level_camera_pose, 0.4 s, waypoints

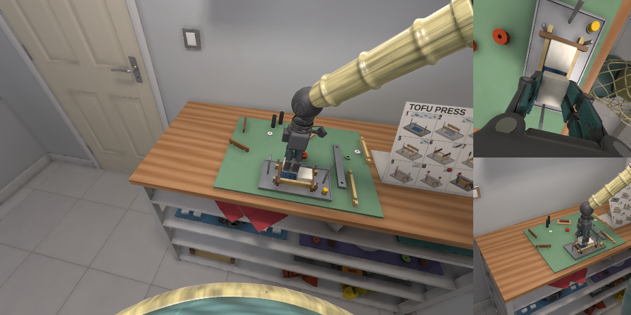R 193 533 526, -1 100 0, -22 0 -98, 45. Base. Camera 641, 0 70 72, 100 0 0
R548633381499600500478500402045 B500500500

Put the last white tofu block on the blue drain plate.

R548634381499600500477500403045
